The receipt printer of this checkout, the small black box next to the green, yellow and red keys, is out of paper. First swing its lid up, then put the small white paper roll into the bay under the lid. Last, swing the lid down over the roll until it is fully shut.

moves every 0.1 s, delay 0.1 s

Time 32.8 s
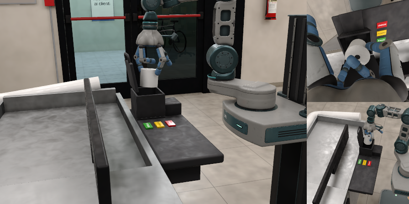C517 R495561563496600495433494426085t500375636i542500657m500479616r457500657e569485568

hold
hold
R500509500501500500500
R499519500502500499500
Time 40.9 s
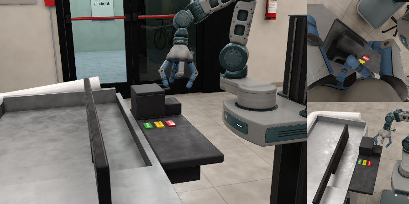C517 R524578570492597476517477404085t500375636i547500657m500479616r452500657e593486573

R501508500r500500502e496499505
Rr500500503
Rr502500503
Rr503500503
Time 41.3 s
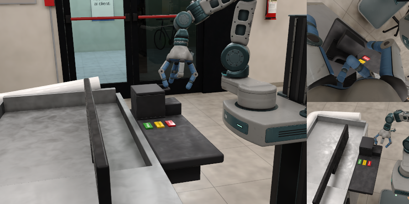C517 R523578570490596476518478404085t500375636i547500657m500479616r453500657e593486574

hold
R501504500t500533518i531500500m500541535r463500499
R501498500t500535521i543500500m500597544r444500494
R501487499t500527517i539500500m500602538r439500490
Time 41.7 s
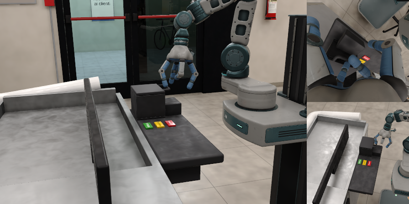C517 R524578570490597476517478404084t500389647i559500659m500492633r441500660e593486574

R499472499i526500498m500585512r460500492
R498466499m500546496r473500493
R501465501r502500502
R503469501r510500505
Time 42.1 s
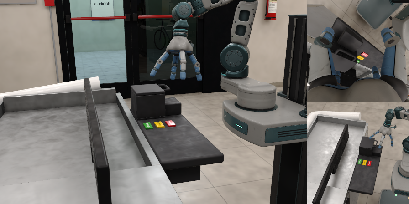C517 R524568570492597476516478404161t500406657i593500657m500589659r395500652e595486573

R502477501r510500505
R501486501
Rr503500501
hold
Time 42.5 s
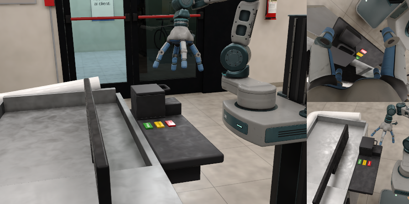C517 R525559570493597476516478404161t500406657i594500657m500593658r405500657e596486572

hold
hold
hold
hold
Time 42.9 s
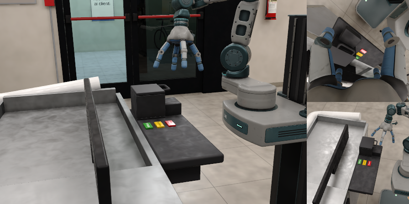C517 R525559570493597476516477404161t500406657i594500657m500593658r406500657e596486572

hold
hold
hold
hold
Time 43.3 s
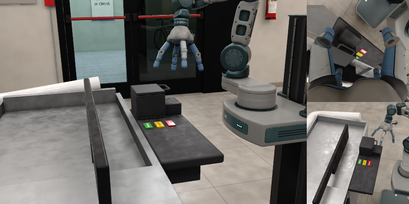C517 R525559570493597476516477404161t500406657i594500657m500593658r406500657e596486572

done
